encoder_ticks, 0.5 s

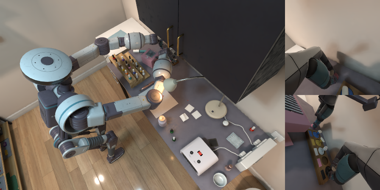R joints 97 21 -71 63 38 -51 13, 1011 -75 43, 23 -25 -94, 86 51 8, 1, tips 22 43 153, 24 72 155, 9 56 79. L joints 107 15 -89 45 44 -65 95, 1055 149 27, 15 -14 -98, -67 -74 0, 0, tips 22 -45 153, 25 -72 154, 9 -56 79. Torso joints 392. Base. Camera 192 -865 1339, 23 47 -85, 75 -64 -16
3155,2284,1239,2769,2486,1462,2196,1,22,43,153,24,72,155,9,56,79,3260,2216,1039,2560,2549,1311,3128,0,22,-45,153,25,-72,154,9,-56,79,392,0,0,2048

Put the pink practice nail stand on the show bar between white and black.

3155,2284,1239,2769,2486,1462,2196,7,22,38,153,23,78,155,9,57,83,3260,2216,1039,2560,2549,1311,3128,0,23,-54,150,26,-62,151,9,-56,79,392,0,0,2048
